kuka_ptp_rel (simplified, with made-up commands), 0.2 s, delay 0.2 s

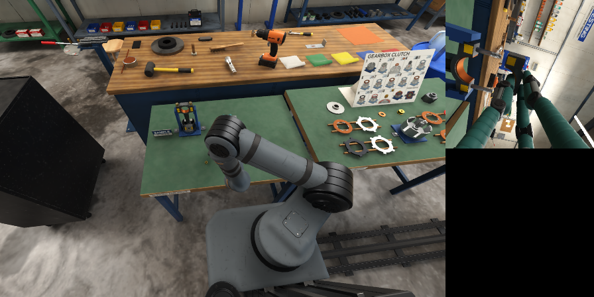R joints 54 -115 69 131 107 -124 91, 561 73 256, 100 -1 1, 1 86 50, 16. Torso joints 836. Camera 10 160 857, 55 -7 -83, -12 -99 0

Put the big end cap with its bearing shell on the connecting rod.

PTP_REL {A1 0.11, A2 -0.02, A3 1.00, A4 -0.83, A5 0.04, A6 -0.17, A7 0.24}
GRIP(0.1)
